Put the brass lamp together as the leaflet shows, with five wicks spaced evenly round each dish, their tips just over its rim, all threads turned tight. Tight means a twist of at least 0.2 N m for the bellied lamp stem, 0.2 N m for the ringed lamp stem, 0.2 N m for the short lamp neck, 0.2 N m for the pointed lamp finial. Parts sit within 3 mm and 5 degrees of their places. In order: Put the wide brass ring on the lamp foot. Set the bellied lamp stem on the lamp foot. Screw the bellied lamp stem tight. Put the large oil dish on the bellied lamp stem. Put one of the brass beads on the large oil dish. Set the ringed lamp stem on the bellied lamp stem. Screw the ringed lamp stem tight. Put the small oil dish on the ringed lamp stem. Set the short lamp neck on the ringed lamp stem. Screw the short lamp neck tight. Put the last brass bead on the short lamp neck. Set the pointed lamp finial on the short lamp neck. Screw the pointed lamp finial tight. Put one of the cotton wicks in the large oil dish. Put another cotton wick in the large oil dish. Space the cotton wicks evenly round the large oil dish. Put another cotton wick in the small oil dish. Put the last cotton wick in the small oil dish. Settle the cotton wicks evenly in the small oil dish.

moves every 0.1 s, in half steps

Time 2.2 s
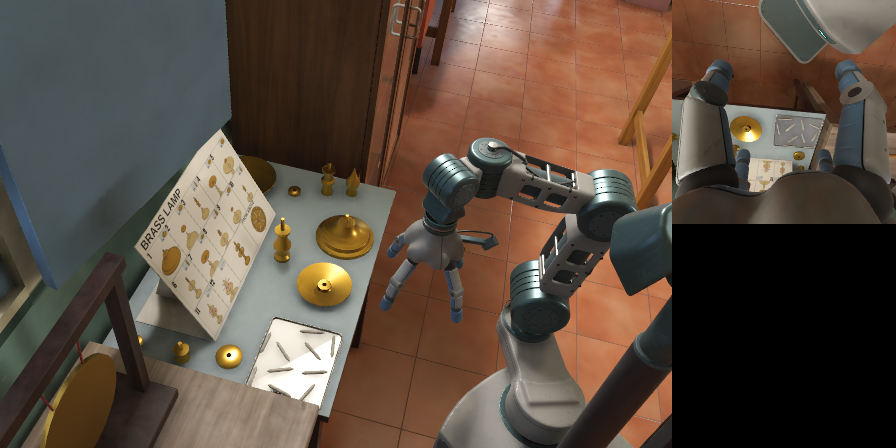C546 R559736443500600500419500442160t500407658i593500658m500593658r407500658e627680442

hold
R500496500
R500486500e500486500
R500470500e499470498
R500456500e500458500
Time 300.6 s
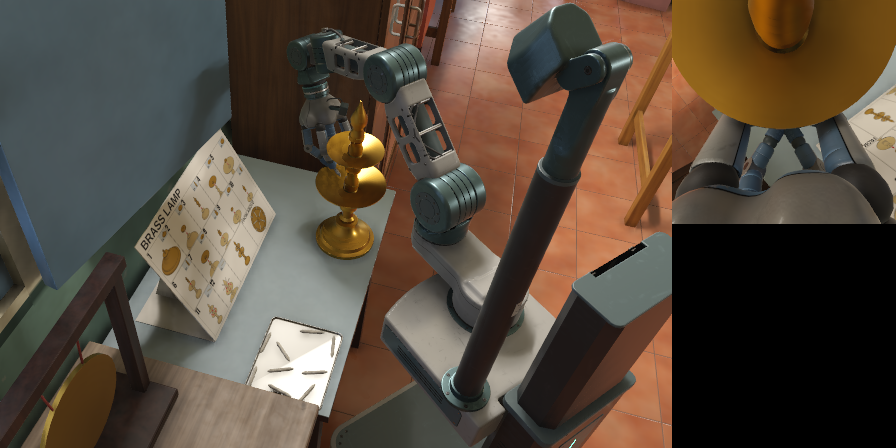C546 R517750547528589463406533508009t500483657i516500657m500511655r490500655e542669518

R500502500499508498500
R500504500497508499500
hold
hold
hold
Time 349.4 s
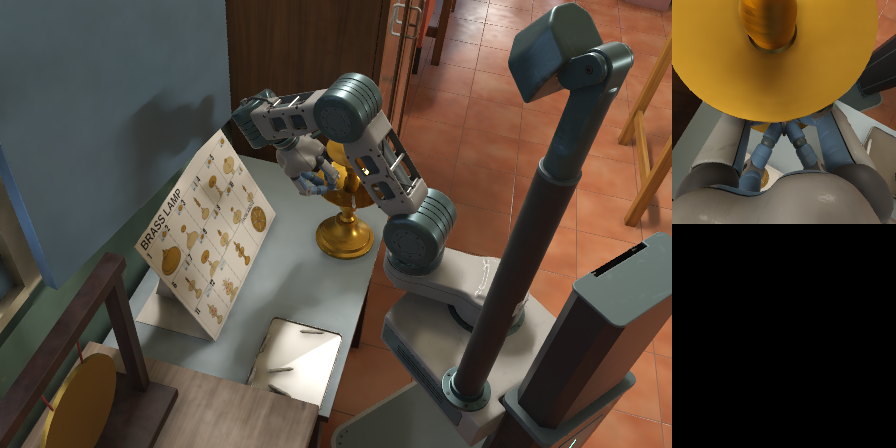C546 R512750526553584513459539417014t500483657i517500658m500515657r485500657e517663478

hold
Rm500494499r507500498
Rm500489494r511500494
hold
Rm500493496r507500496
Rm499495497r505501497
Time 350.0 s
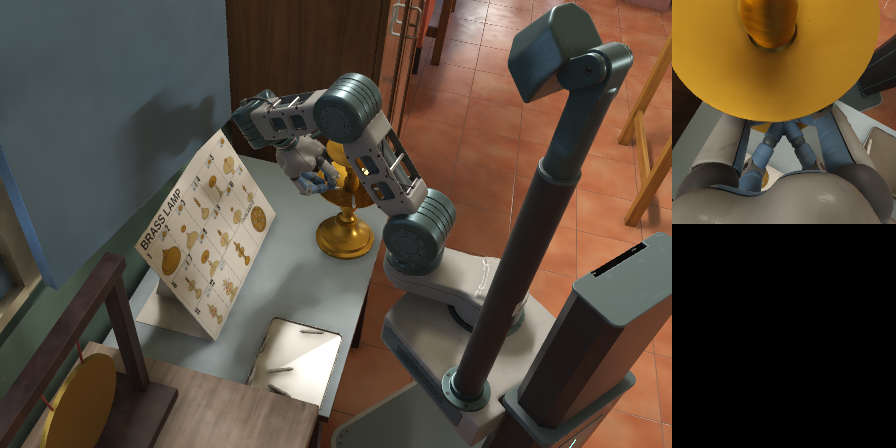C546 R512751526553584513459539417009t500483657i517500658m500511655r489500655e517663478

Rm499495497r505501498
Rr505501498
hold
Rr505501497
hold
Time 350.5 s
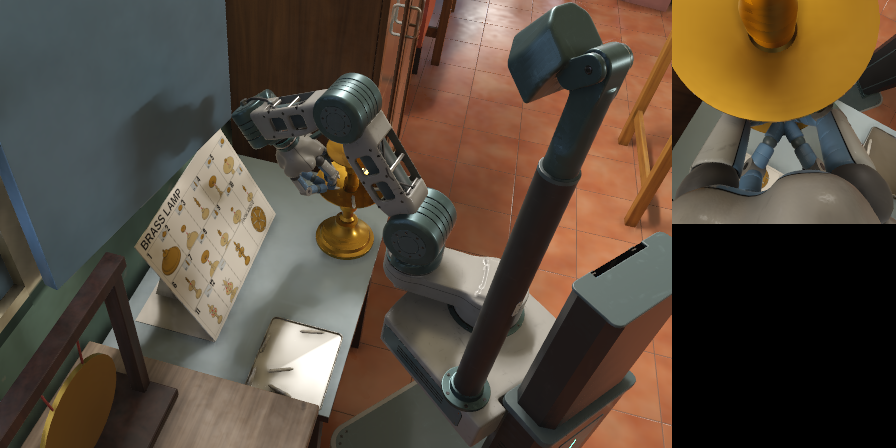C546 R512751526553584513459539417009t500483657i517500658m500511655r489500655e517663478

hold
R500494500500498500500
R500488500500496500500
R499490498500494500500
R497498499500490500500
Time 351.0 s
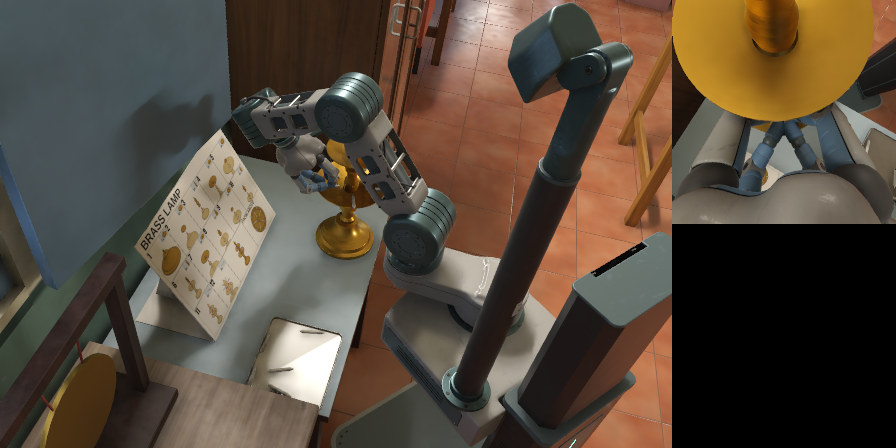C546 R512749526553584514461538416009t500483657i517500658m500511655r489500655e518662478

R495502498500488500500
R496502497500488500500
R497504499500490500500
R500506500
R498506501501498502500
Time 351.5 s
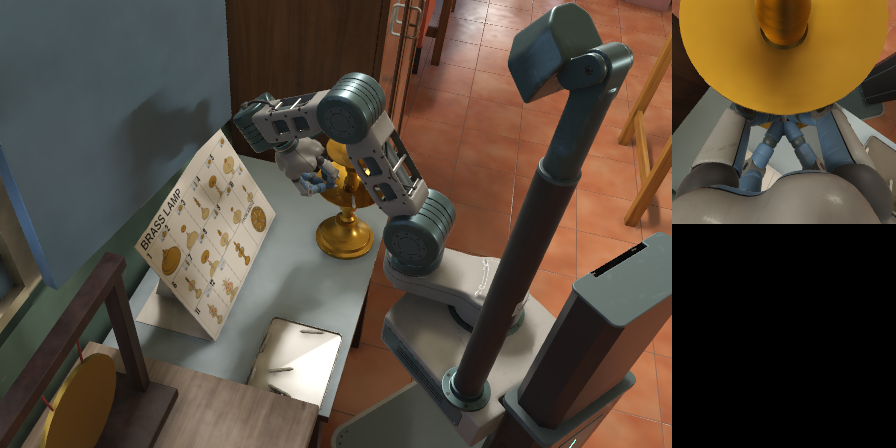C546 R511750526552584519469538413009t500483657i517500658m500511655r489500655e518661476

hold
hold
hold
hold
Rm500505500r495500500
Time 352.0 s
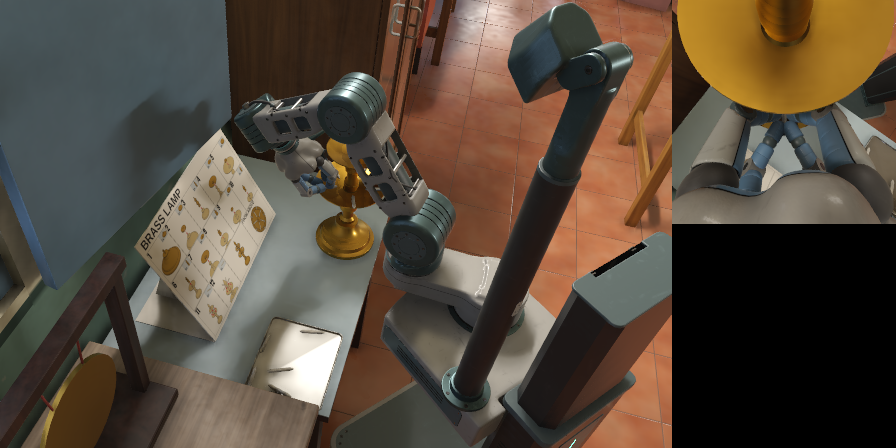C546 R511750526551584519469538413009t500483657i517500658m500511655r489500655e519661475

hold
Rm500505500r495500500
Rm500505500r495500500
Rm500505500r495500500
Rm500503501r497500501
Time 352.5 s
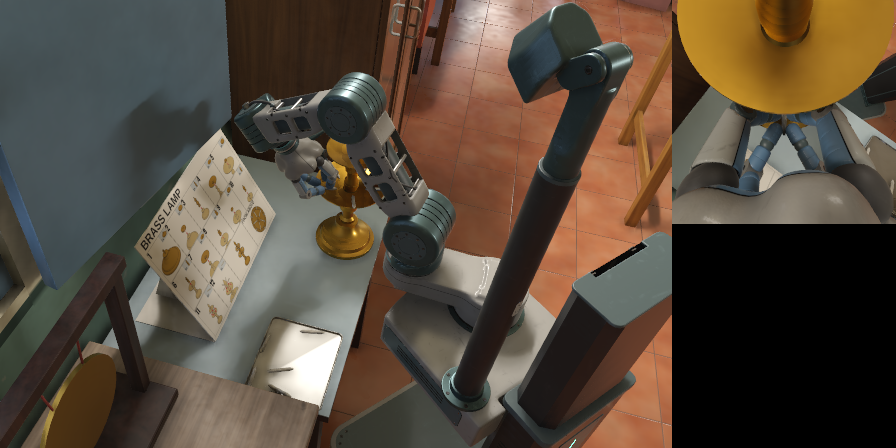C546 R511750526551584519469539413016t500483657i517500658m500518654r483500654e519661475

Rm500503503r496500503
R500500500m500500502r498500502
Rr498500502
Rm500502502r497500502
Rm500503502
Rm500505502r495500503
R500500500m500500502r500500502
R496490497t500503499i494500498m500498500r501500500
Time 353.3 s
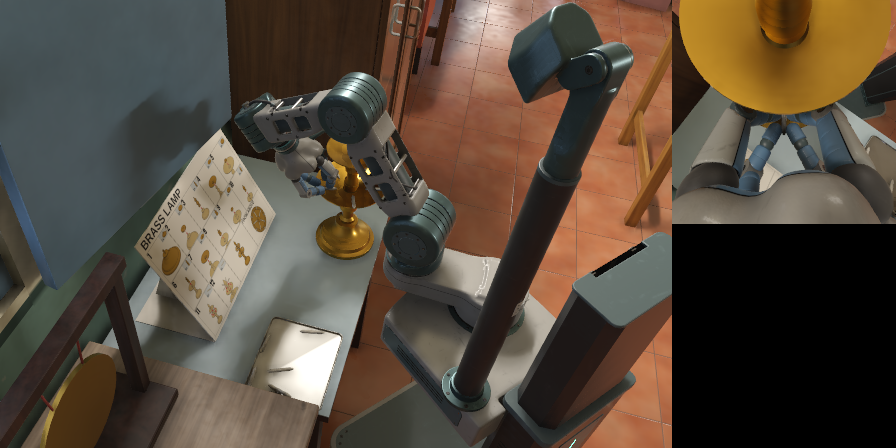C546 R511750526551584519469538413016t500483657i517500658m500517656r483500656e519661475

R491482495t500508496i488500494m500491496r508500496
R486478494499502503500t500500501i501500500m500500501r500500501
R480484492498508505500t500497502
R470498484498520514500t500496502
R458512478495532527500
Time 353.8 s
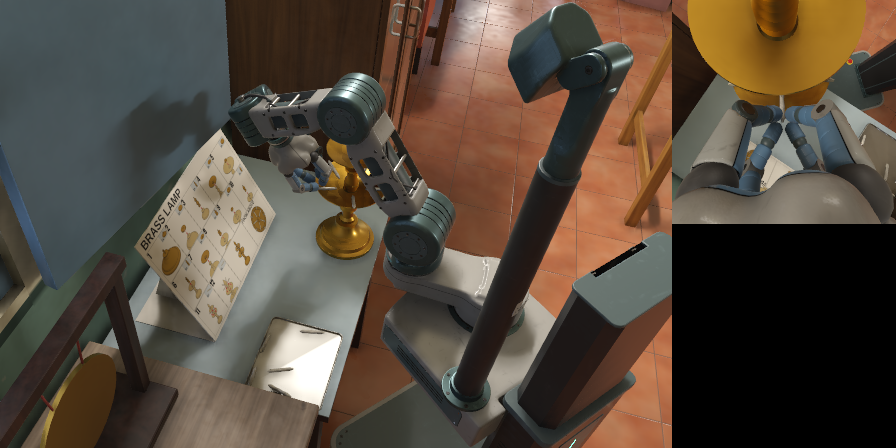C546 R506747523547587515461536415014t500483658i516500657m500516657r484500657e519661475

R455514495492544533500
R461508524489552532500
R471504559485558528500
R486498580482562522500
R509494585483564511500
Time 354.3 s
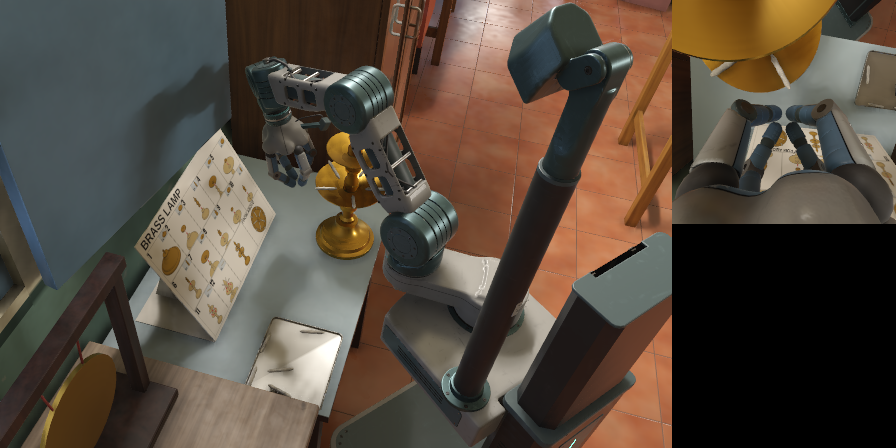C546 R496749531525596488419514443015t500483658i517500657m500517658r483500658e523664487

R527490578484566499500
R547488564487570487500
R565488555488570475500
R570486548487566469500
R569488540489558468500
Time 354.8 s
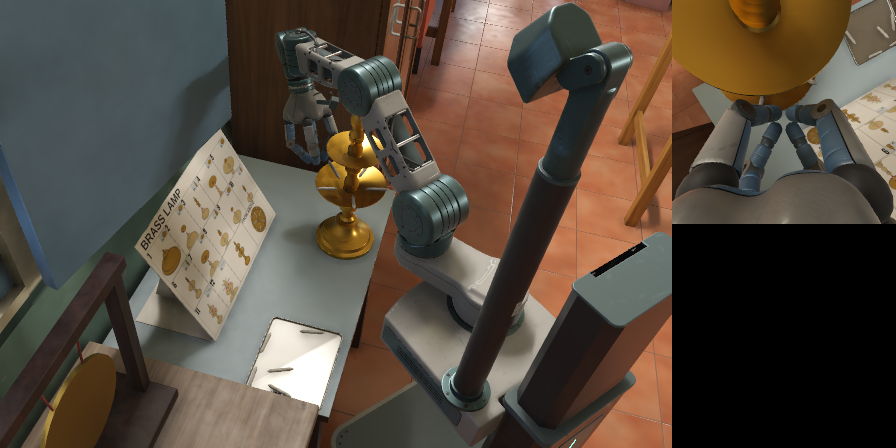C546 R508746546524589462403525498015t500483658i517500657m500517658r483500658e531672512

R549496523495540476500
R528504506497522486500
R511506499
R504504500497502499500
R503500501
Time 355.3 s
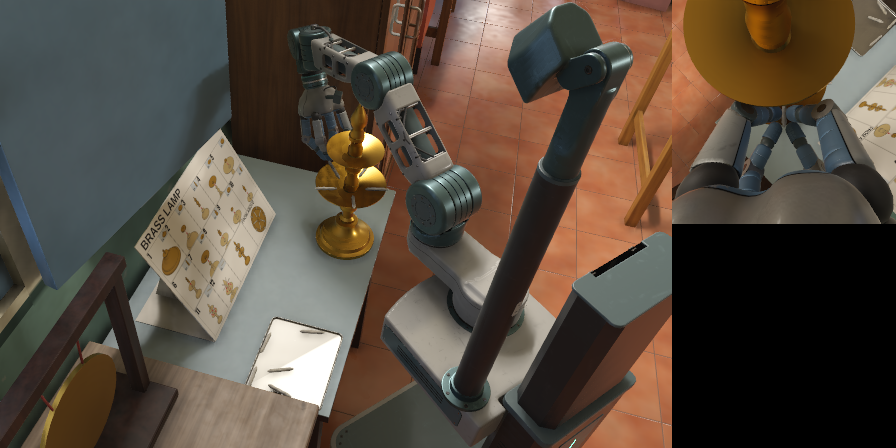C546 R516746549527585454409538516015t500483658i517500657m500517658r483500658e536675520

R500500500500500500500
hold
hold
hold
R504512494
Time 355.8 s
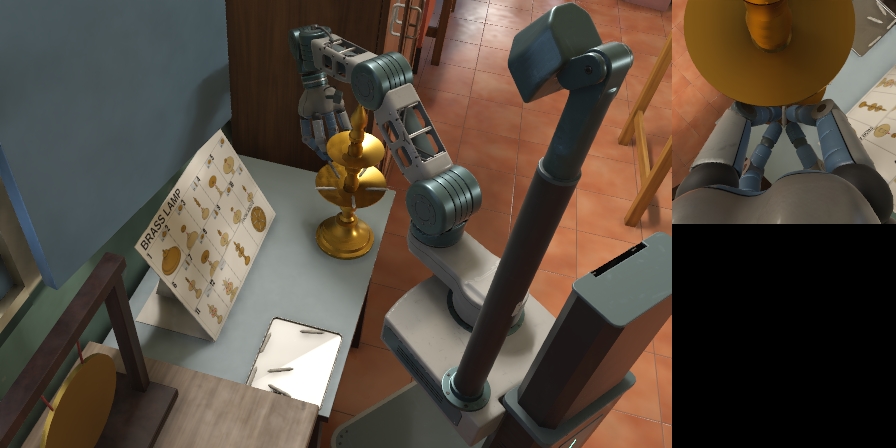C546 R516746549527585454409538516015t500483658i517500657m500517658r483500658e536675520

R508522489
R507522488
R505516491
R502508495
Rm500501500
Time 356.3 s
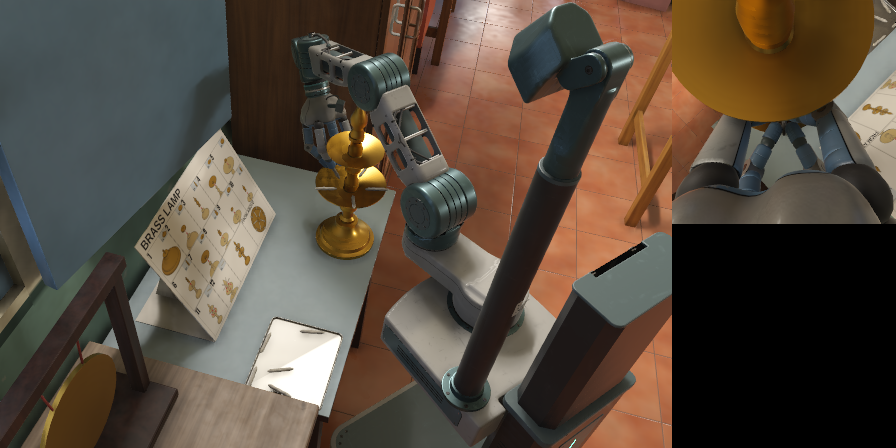C546 R517750547527585454409538516014t500483658i517500657m500516657r484500657e534675518

R500502500
hold
Rm500493498r506500499
Rm500489494r511500494
hold
Rm500494496r506500496
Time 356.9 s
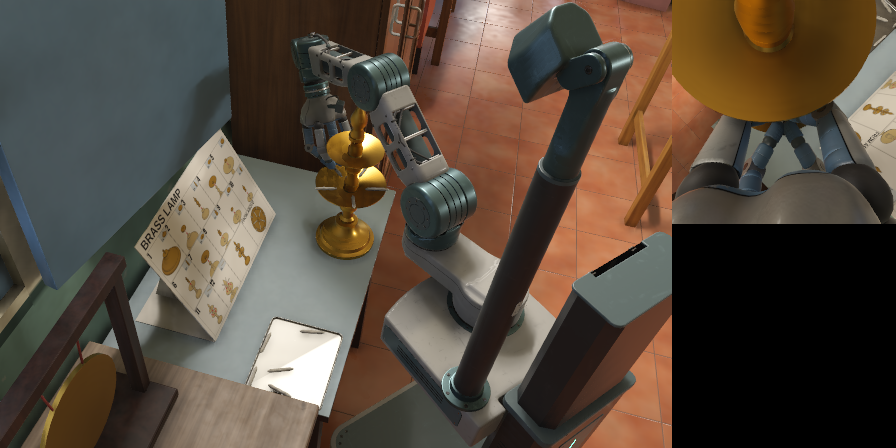C546 R517751547527585454409538516009t500483658i517500657m500511654r489500655e534675518

Rm499495497r505501497
Rr505501498
Rr505501498
Rr505501498
hold
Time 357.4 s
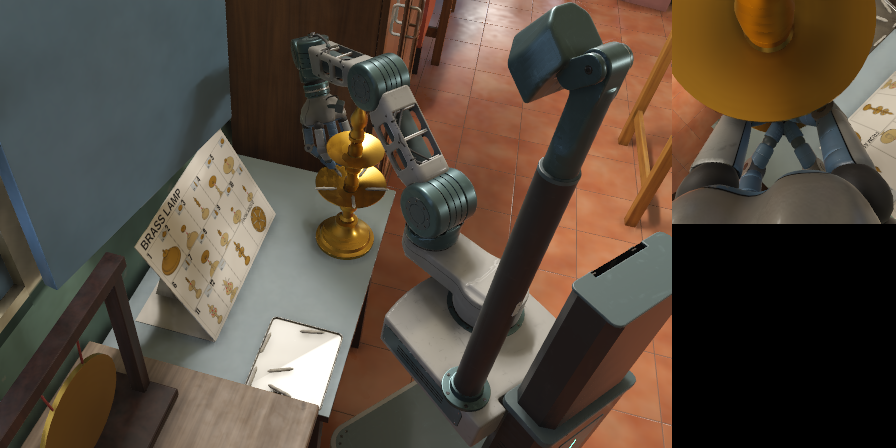C546 R517750547527585454409538516009t500483658i517500657m500511654r489500655e534675518

hold
R500494500500498500500
R500488500500494500500
R501490502500492500500
R499498503500488500500
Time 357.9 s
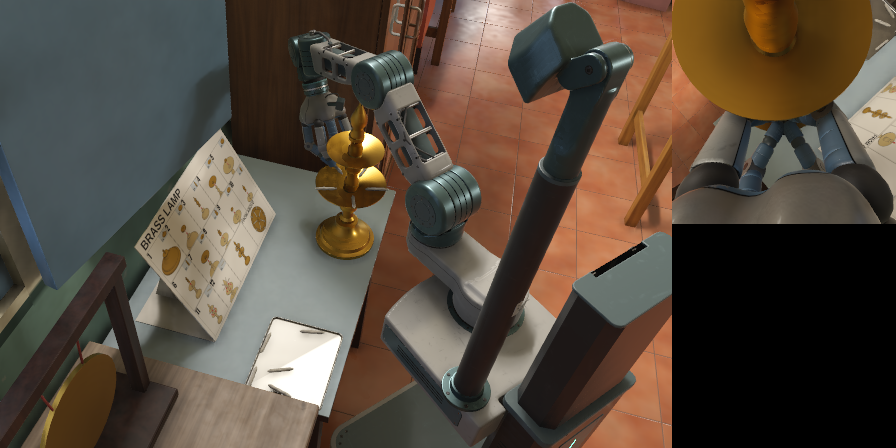C546 R517749547529585456408538512009t500483658i517500657m500511654r489500655e536673518

R499502503500486500500
R501502502501488502500
R501504502501492502500
R498506501500494500500
R498506501
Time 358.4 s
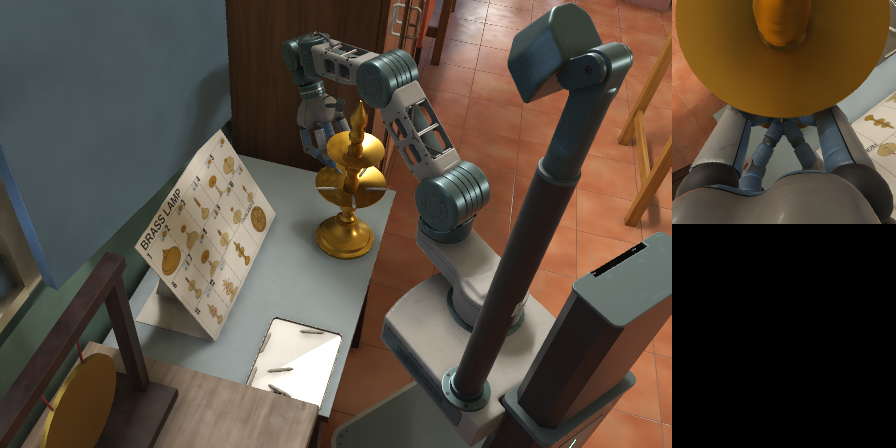C546 R517750547533585459408538503009t500483658i517500657m500511654r489500655e539674520

hold
hold
hold
hold
Rm500505500r495500500
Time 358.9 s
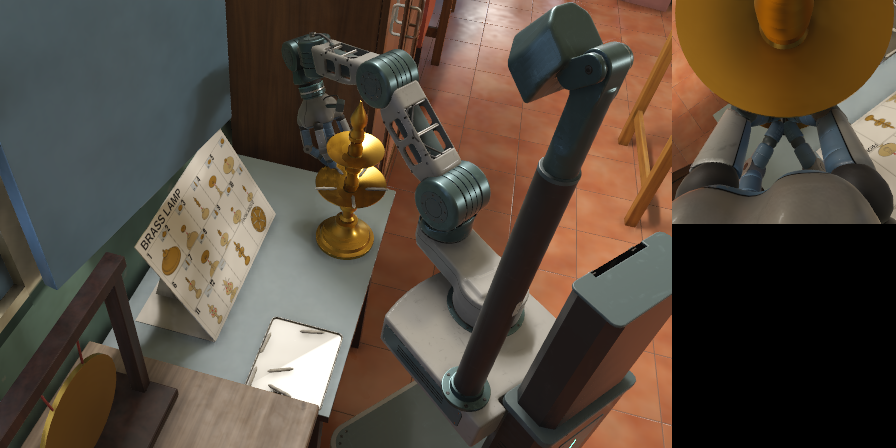C546 R517750547533585459407538504009t500483658i517500657m500511654r489500655e539674520

hold
Rm500505500
Rm500506501r494500500
Rm500504502r496500501
Rm500502502r498500502
Rm500500501r502500501
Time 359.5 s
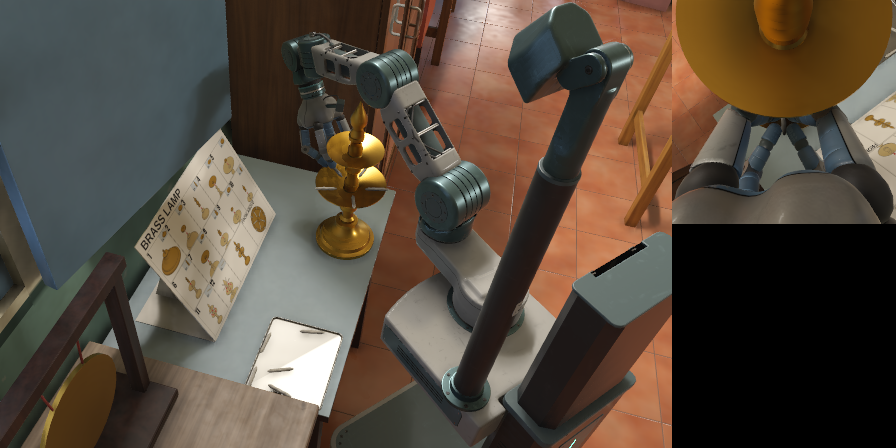C546 R517750547533585459407538504016t500483658i517500657m500518656r482500656e539674520

Rm500498501r504500500
Rm500497501r504500501
Rm500496500r499500501
Rm500499501r497500501
Rm500502501
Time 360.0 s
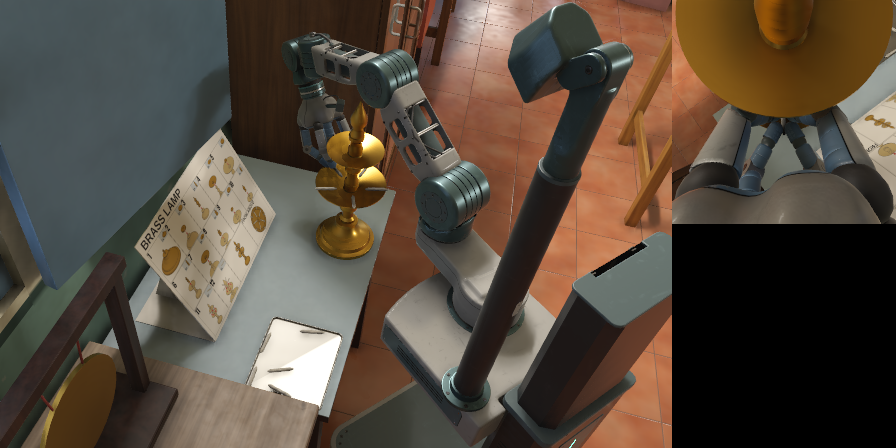C546 R517750547533585459407538504013t500483658i517500657m500514657r484500657e539674520

Rm500503501r496500501
Rm500503500r494500501
Rm500504500r493500502
Rm500506500r492500503
Rm500506501
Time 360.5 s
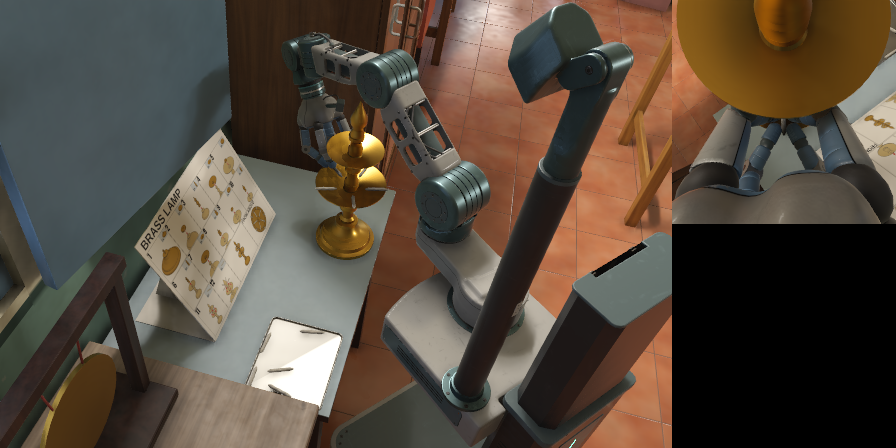C546 R517750547533585459407538503017t500483658i517500657m500519656r482500657e539674520

Rm500506501
Rm500504502r495500503
Rm500502501r500500501
R497496504m500498501r501500500e493502499
R495484507t500502499i498500499m500499500r502500499e485508496
R490478507501500502500t500500499i500500501m500497501r501500500e482506491
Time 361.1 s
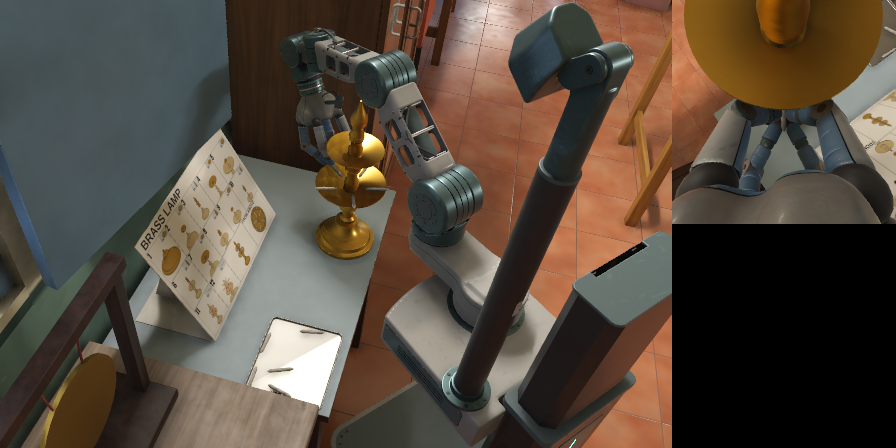C546 R516748548533585458407538504016t500484657i516500657m500519657r483500657e538674520

R486480503504500504500
R475492499511500508500t500499501i501500501
R462506494517500512500t500500501
R452512488521500514500
R446516480524504517500e532472493
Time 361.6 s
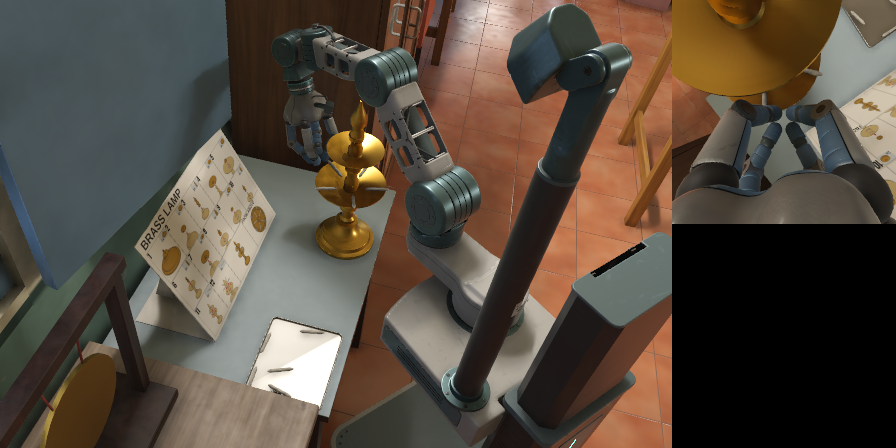C546 R506748547524592471404528508014t500483658i517500658m500517658r483500657e537671516

R441520471526510521500e531470478
R438524459528516520500e519466457
R441528440527532518500
R452530426522550514500
R466532412515564513500
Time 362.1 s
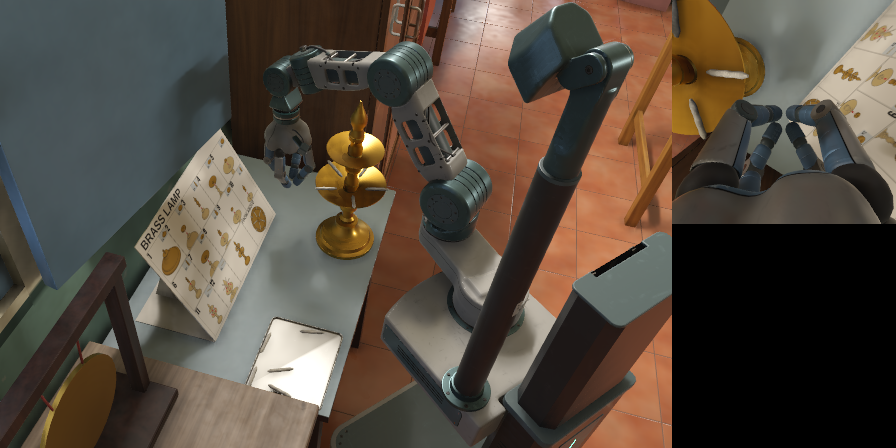C546 R491756532505599489409509541014t500483658i517500658m500517658r483500657e542662505

R474536401510570511500
R482540400504570509500
R487544402501568511500
R491548404498566510500
R492548403496562511500
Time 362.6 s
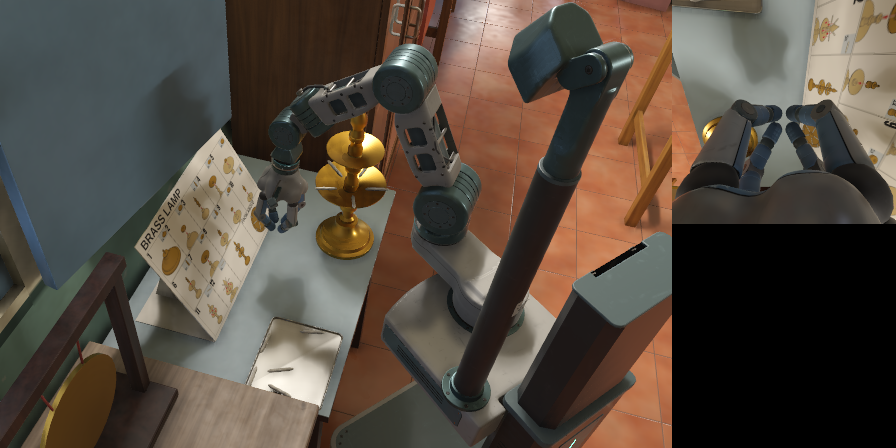C546 R486768506491599493451501587014t500483658i517500658m500517658r483500657e542655492

R496548402495558512500
R500546402493556512500
R504542400491554513500
R506538399488550512500
R512532398488546512500e485500456
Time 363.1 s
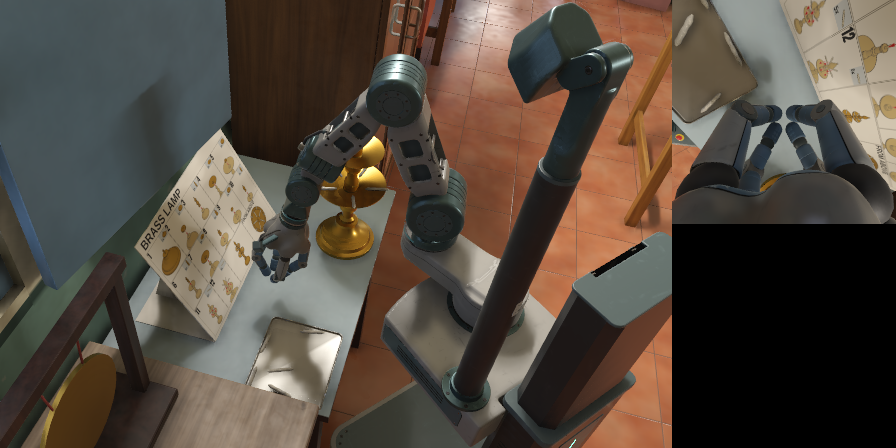C546 R486779479477597494498506600014t500483658i517500658m500517658r483500657e537653480

R516530396487544515500e489504454
R519526399487542515500e490508449
R517524400487538513500e494514443
R518524397485538514500e496520428
R520526396483540515500e500526413
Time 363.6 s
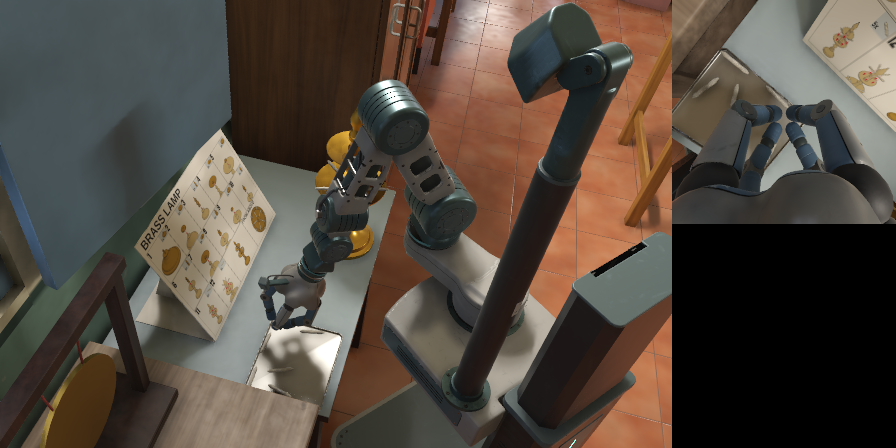C546 R491786452462592494533520592014t500483658i517500658m500517658r483500657e535656464

R520524396482538513500e507530405
R517524404482534513500
R513522431487524509500
R508520458492514506500e545536487
R505514482496508504500e567538532
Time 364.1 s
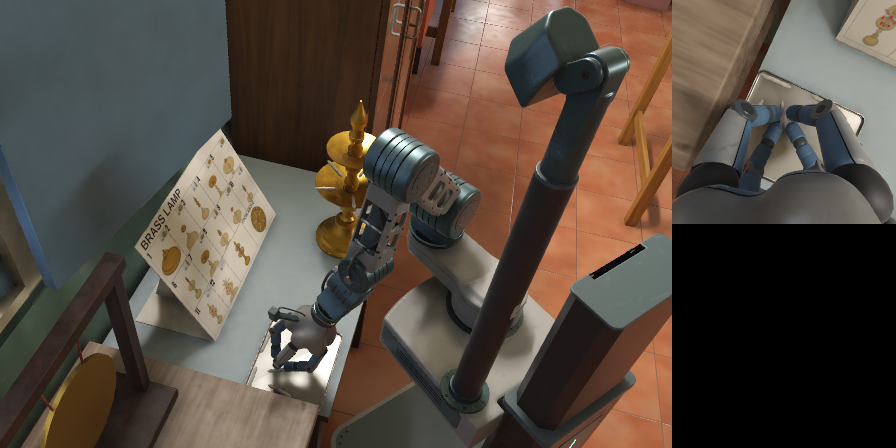C546 R493793433453588493551533579014t500483658i517500658m500517658r483500657e539665445

hold
hold
hold
hold
hold
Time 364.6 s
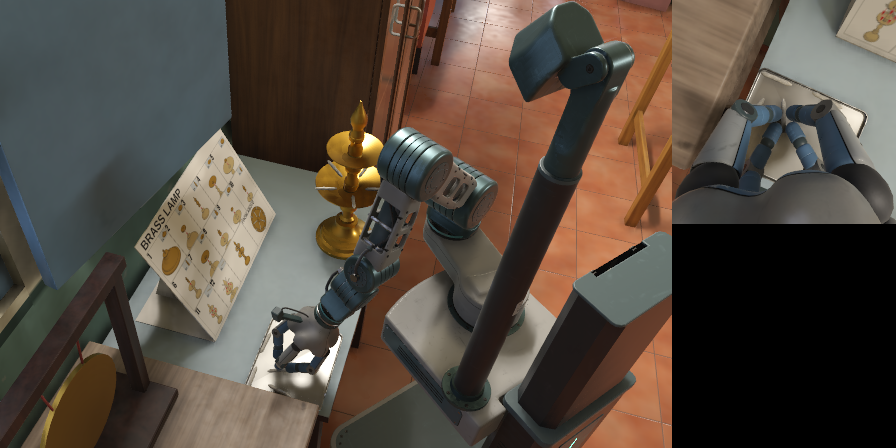C546 R494793433452587493551534579014t500483658i517500658m500517658r483500657e544667448

R500500500
hold
hold
hold
R502516499499502498500e503514501
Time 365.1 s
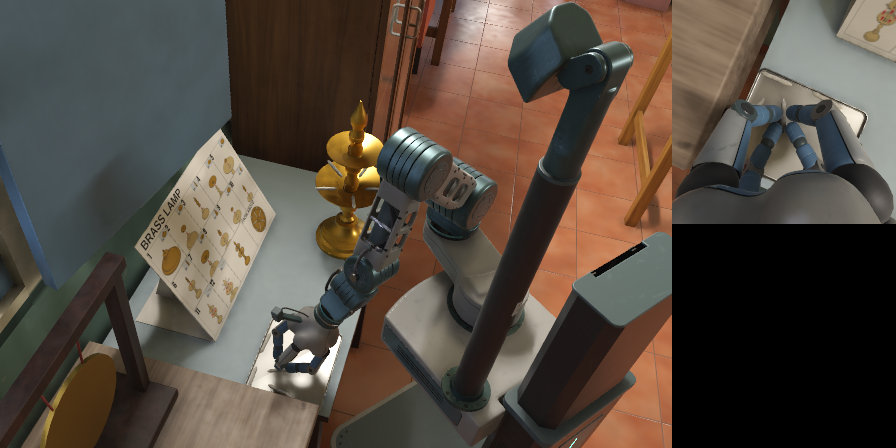C546 R494793433452588493551534579014t500483658i517500658m500517658r483500657e544667448

R504528498499504498500e505532497
R504526498500504500500e506528495
R502518499e502518495
R500508500e498510496
Re500502500
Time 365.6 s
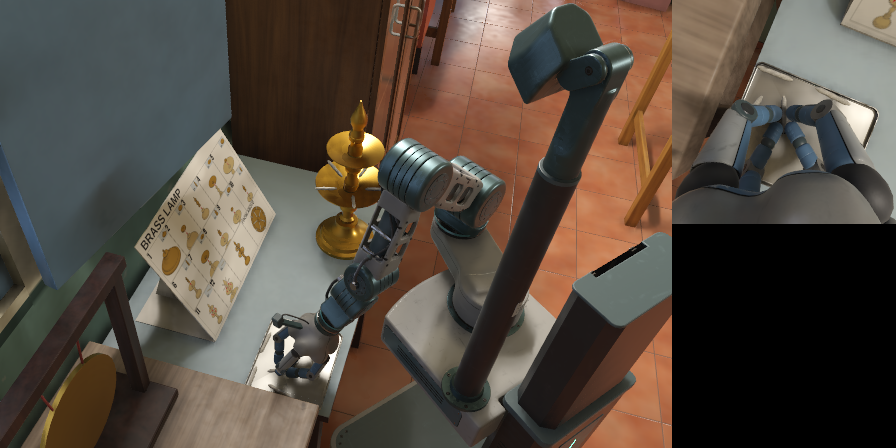C546 R495798433452588494553534577012t500483658i517500658m500515657r484500657e545672447

Rm500503501
hold
Rm500493498r506500499
Rm500489494r511500494
Rr509500495
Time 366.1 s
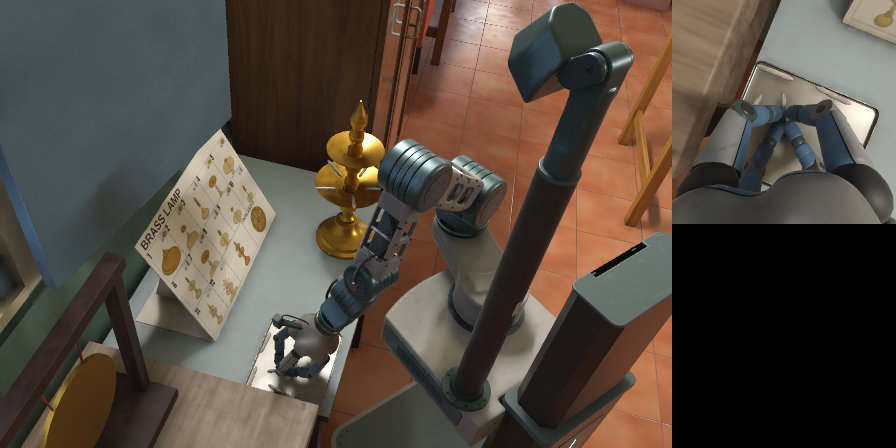C546 R495798433453588494553534578008t500483658i517500658m500510655r489500655e545673447

Rm500495497r505500497
Rm499496498r504501498
Rm499496498r504501498
Rm499496498
Rm499496498
Rm499496498
hold
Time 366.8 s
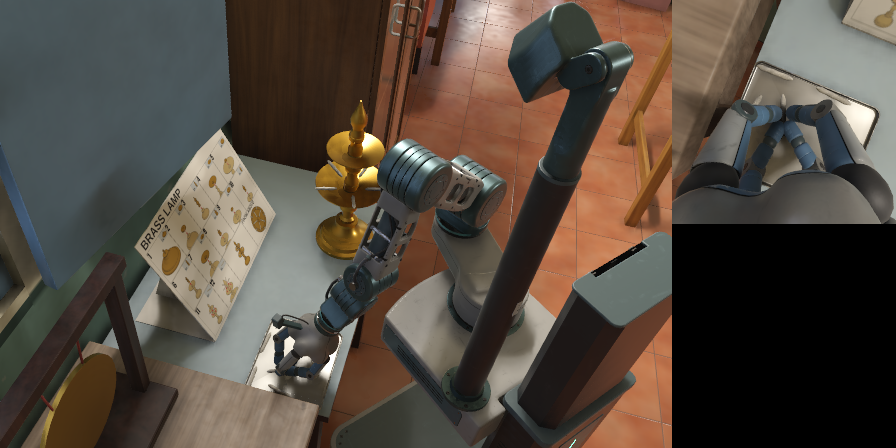C546 R495798433453588494553534578008t500483658i517500658m500510655r489500655e545673447

hold
R504478507500502500500
R506452517499504498500
R515430535499510494500
R521418552498516492500
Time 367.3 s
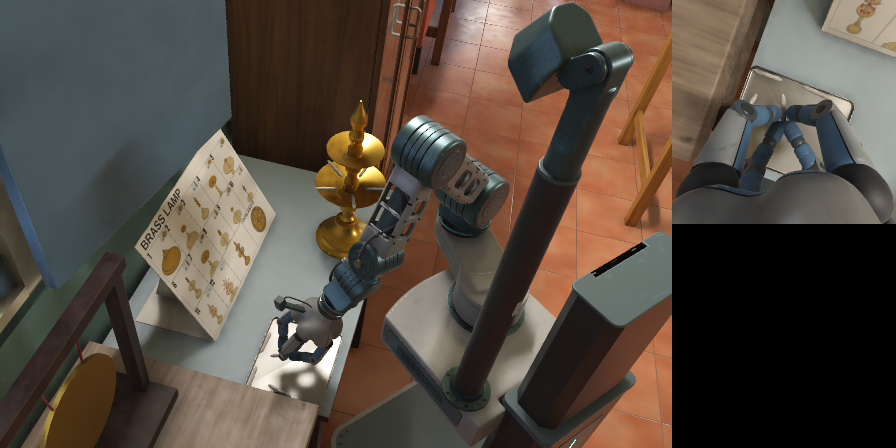C546 R497787438454589496558533574008t500483658i517500658m500510655r489500655e550665454

R526410561498518492500
R528408562497518490500
R527410563497518490500
R527410563497518490500
R527410565500520491500
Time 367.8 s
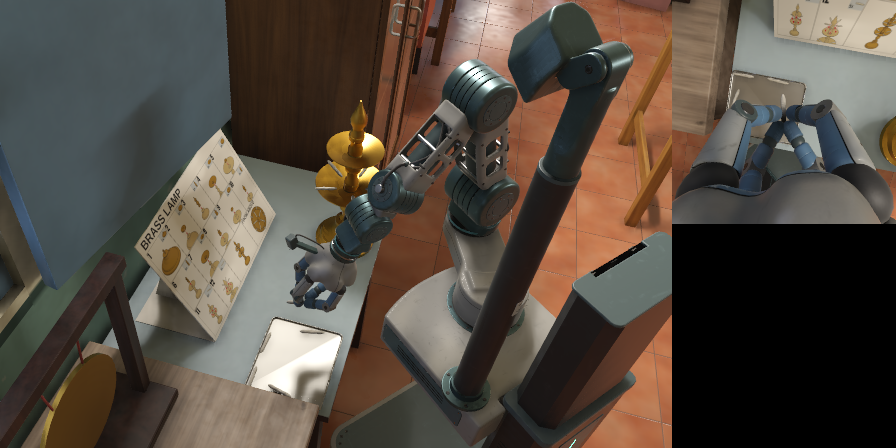C546 R504762455461592500572530563008t500483658i517500658m500510655r489500655e571650474

R527410565500522491500
R528414566498522492500
R530416570498524492500
R533418571498526492500
R534420573498526492500
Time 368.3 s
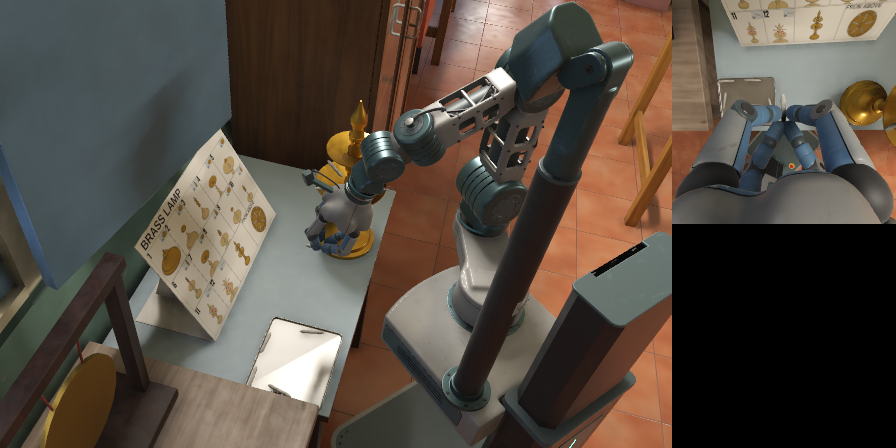C546 R513740473467594506585527545008t500483658i517500658m500510655r489500655e595647485

R535424576496528493500
R536428578496528493500
R537436580498530492500
R541448582499530494500
R547462586501532493500
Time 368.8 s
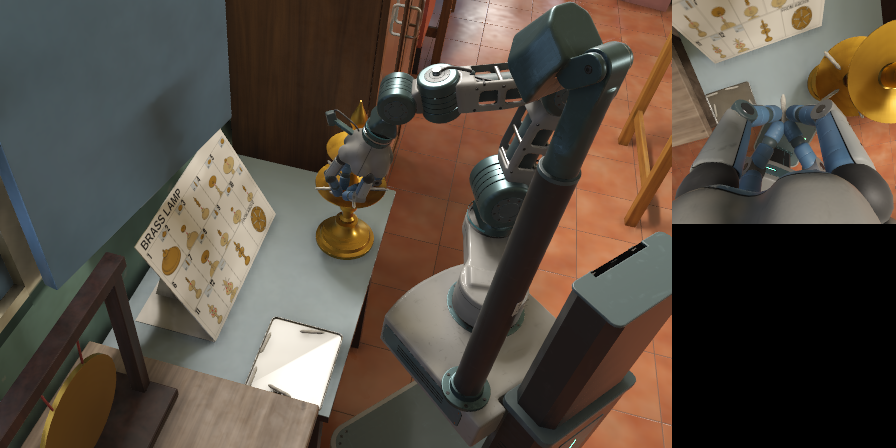C546 R523723494475596511595523520008t500483658i517500658m500510655r489500655e610648485

R551474591501534493500
R553488594501534493500
R555498593501534493500
R545504578504528494500
R529510559504522496500
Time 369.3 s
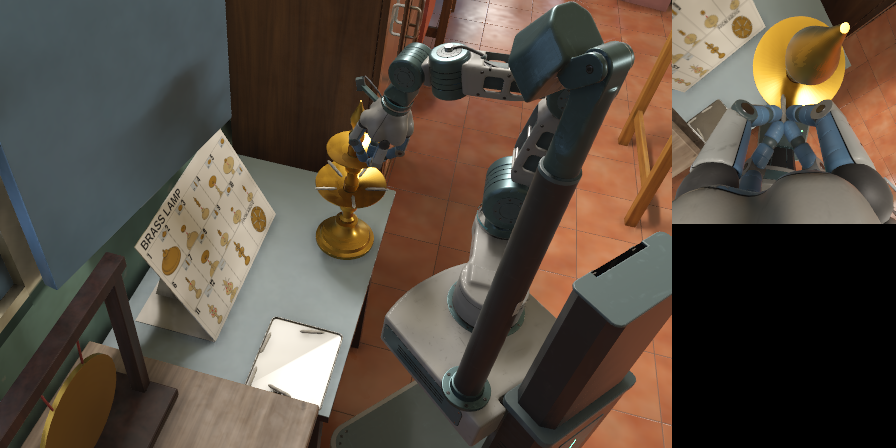C546 R537721517484597518598517493008t500483658i517500658m500510655r489500655e614648481

R511518539
R498522523502504499500
R495514509500502500500
hold
R500500500
hold
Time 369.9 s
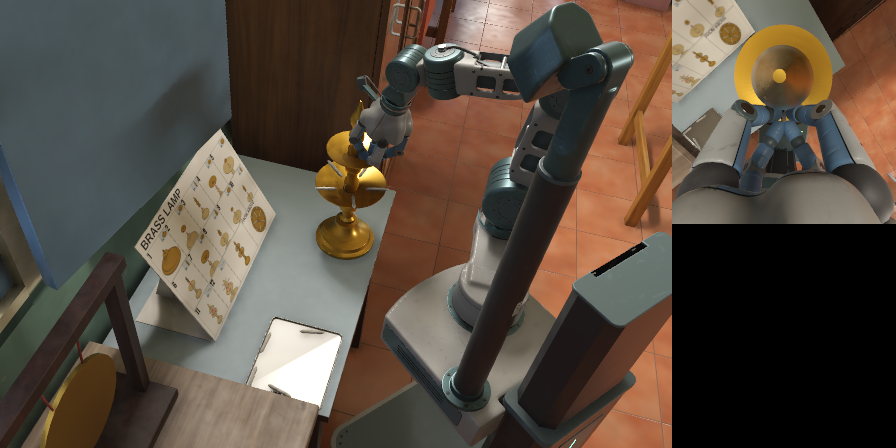C546 R537725522486597519598517489008t500483658i517500658m500510655r489500655e611647482

hold
hold
Rm500505500r495500500
hold
Rm500505500r495500500
Rm500505500r495500500
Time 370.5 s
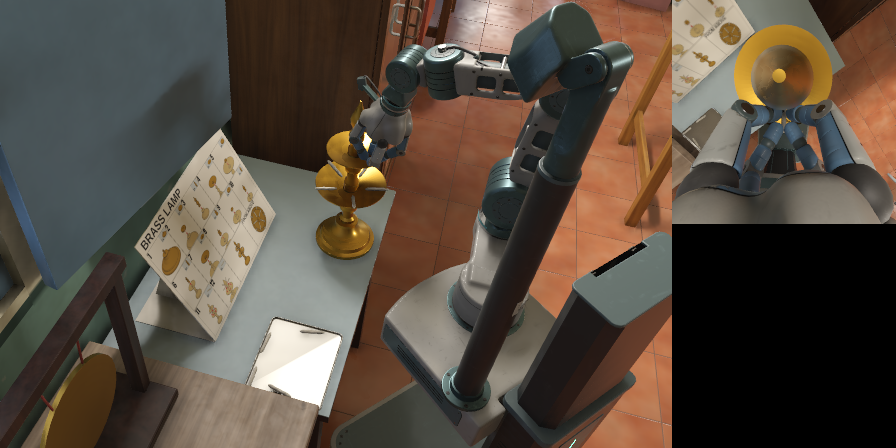C546 R537725522485597519598517489012t500483658i517500658m500514655r485500655e611647482

Rm500504501r496500501
Rm500503502r498500502
Rm500500502r501500502
Rm500500502r502500501
Rm500498501r503500501
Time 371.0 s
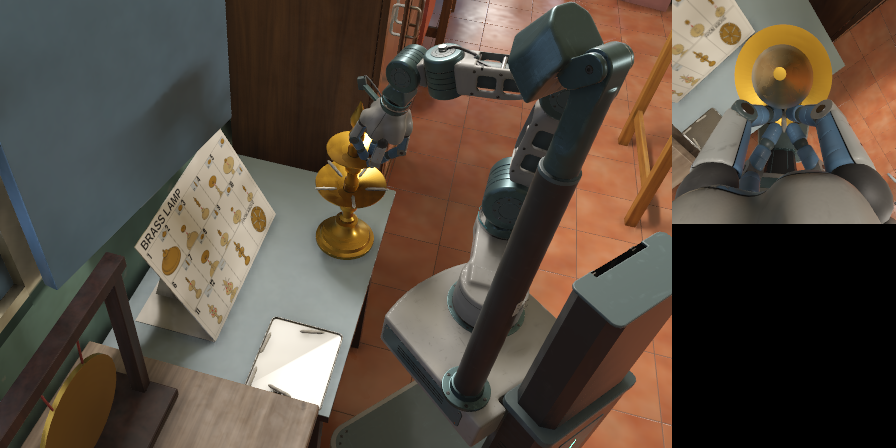C546 R537724522486597519598517489015t500483658i517500658m500518657r483500656e611647482

Rm500498501r503500501
Rm500499501r502500501
Rm500500501r499500501
R498500501r498500501
R501490497r499500500
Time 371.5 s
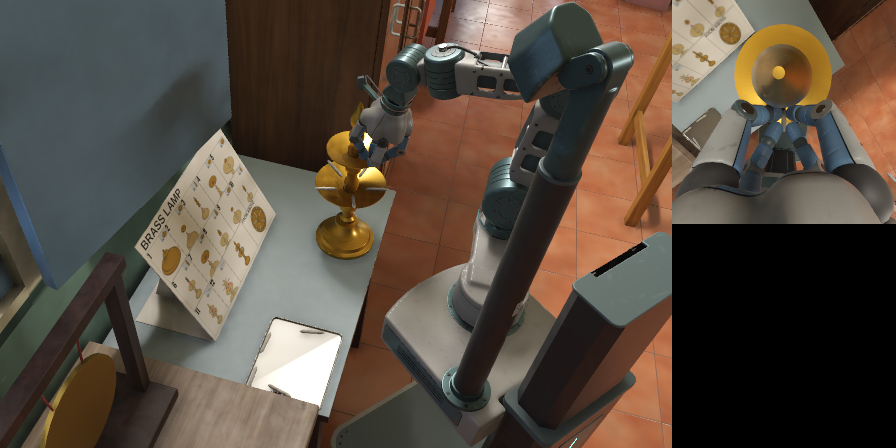C546 R537724522486597519598517489015t500483658i517500658m500517658r484500658e611647481

R504478494t500499500i501500500m500501500
R502478486500494500500m500500499
R497488475496488497500i500500499r499500500
R484504450488472495500i499500500
R472520425484456495500t500501500
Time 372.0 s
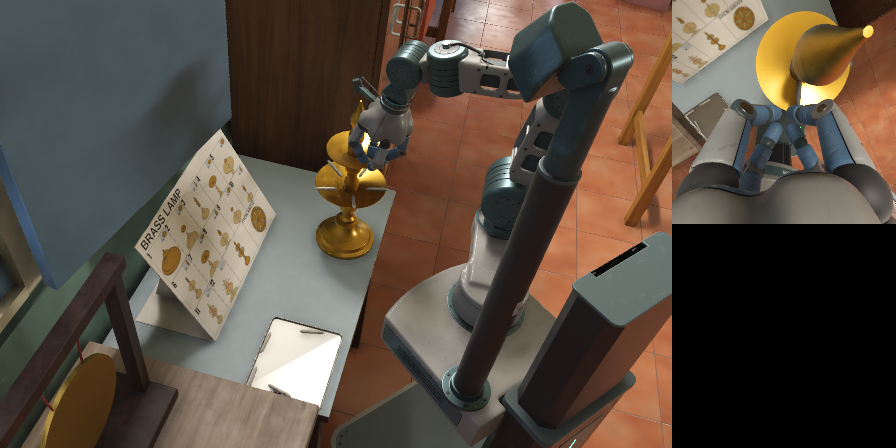C546 R536721513485598512599514503016t500482658i517500658m500517657r483500657e613647481

R463534411482444495500
R458542409481438498500
R451554419486436503500
R446566431490436507500
R440574438492436511500
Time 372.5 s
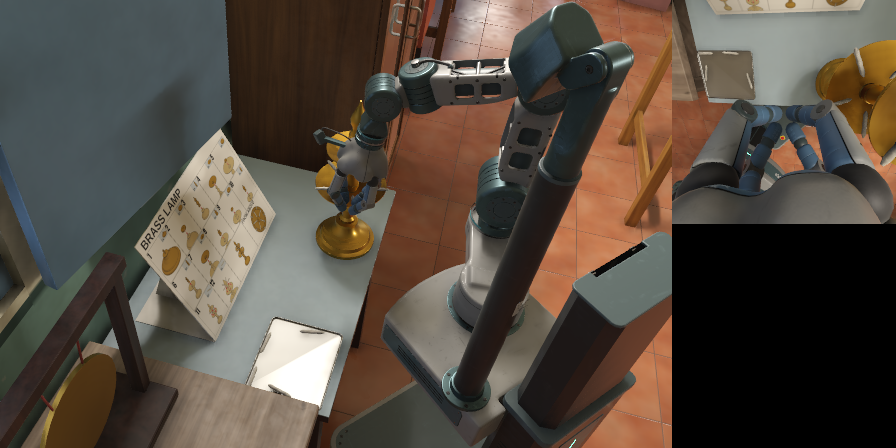C546 R523736491484598492582517554015t500483658i517500658m500517657r483500658e602647484

R438578442493436512500
R437582444496434515500
R438582446497434517500
R438582446498436519500e411526510
R438582446499438521500
